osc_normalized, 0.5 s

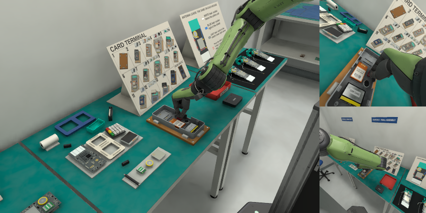R 227 -482 857, 2 -2 -100, 20 -98 2, 0, tips 12 41 125, 17 51 125, 7 44 67, -10 41 60. Base. Camera 797 67 1443, -53 -63 -57, -76 65 0

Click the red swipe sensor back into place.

[0.005, -0.004, 0.062, 0.016, 0.005, 0.000, 1.00, 0.000, 0.000, 0.000, 0.000, 0.000, 0.000, 0.000, 0.000, 0.000, 0.000, 0.000, 0.000, 0.000, 0.000, 0.000]
